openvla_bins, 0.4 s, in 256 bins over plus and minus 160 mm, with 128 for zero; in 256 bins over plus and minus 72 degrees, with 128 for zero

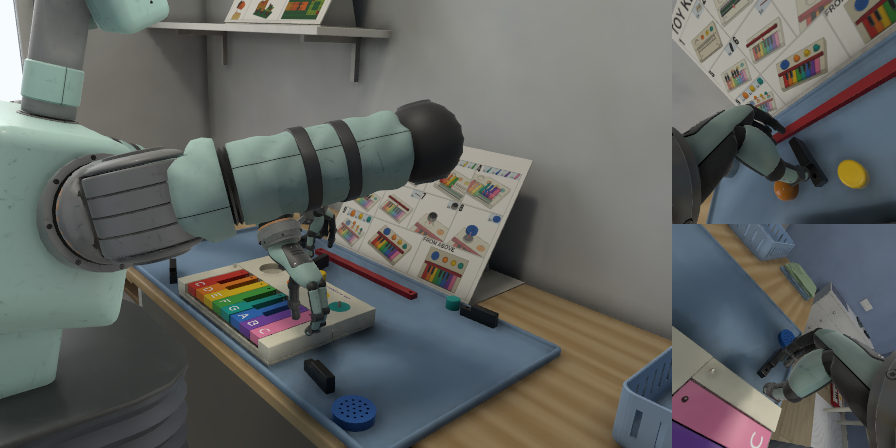R -45 139 827, -4 95 31, 59 27 -76, 35, tips 13 15 104, 18 63 105, 3 63 105. L -32 50 1181, -4 95 31, -54 25 -80, 39, tips 13 -5 104, 13 -75 105, 5 -37 63. Base. Camera 474, 4 -95 -32

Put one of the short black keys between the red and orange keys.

147 148 95 129 137 131 110 128 128 128 128 128 128 128 128 128 128 128 127 128 128 128 124 128 128 128 128 128 128 128 128 128 128 128 128
